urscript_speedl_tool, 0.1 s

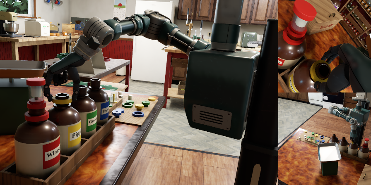R -217 226 746, 0 100 -2, -98 0 -21, 52, tips 15 13 125, 24 80 126, 6 80 125, -10 42 58, -22 41 52. Base. Camera 1202, 2 25 97, 100 -7 0

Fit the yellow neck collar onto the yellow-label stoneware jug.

speedl(in_tool([0.001, -0.005, 0.023, 0.00, 0.00, 0.00]), a=5)
rq_move(155)
set_thumb([0.000, 0.000, 0.000])
set_index([0.000, 0.000, 0.000])
set_middle([0.000, 0.000, 0.000])
set_ring([0.000, 0.000, 0.000])
set_little([0.000, 0.000, 0.000])
set_base([0.000, 0.000, 0.00])
